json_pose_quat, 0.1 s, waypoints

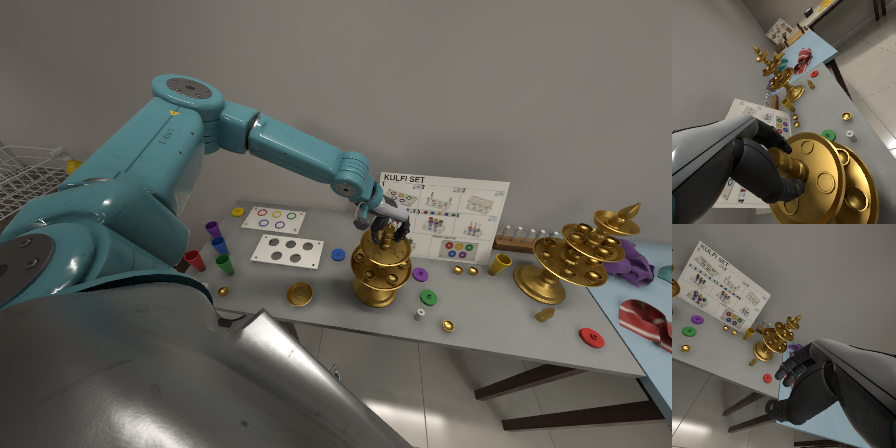R 409 -353 417, 1 1 -100, 98 20 1, 30, tips 15 25 124, 24 70 125, 6 70 125. L 469 185 257, -1 0 -100, -79 61 1, 38, tips 15 -20 125, 24 -73 125, 6 -74 125. Base. Head 39 46. Camera 91 50 696, 55 44 -72, 63 -78 0
{"right": {"position": [0.409, -0.353, 0.417], "rotation": [0.001, 0.633, 0.774, 0.004], "gripper": 0.030, "thumb": [0.015, 0.025, 0.124], "index": [0.024, 0.070, 0.125], "middle": [0.006, 0.070, 0.125]}, "left": {"position": [0.469, 0.185, 0.257], "rotation": [0.003, 0.443, -0.897, -0.002], "gripper": 0.038, "thumb": [0.015, -0.020, 0.125], "index": [0.024, -0.073, 0.125], "middle": [0.006, -0.074, 0.125]}, "base": [0.000, 0.000, 0.000], "head": [0.675, 0.797]}

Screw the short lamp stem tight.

{"right": {"position": [0.410, -0.353, 0.417], "thumb": [0.015, 0.026, 0.124]}, "left": {"position": [0.470, 0.186, 0.257], "rotation": [0.002, 0.657, -0.754, -0.001]}, "base": [0.000, 0.001, 0.001], "head": [0.660, 0.799]}
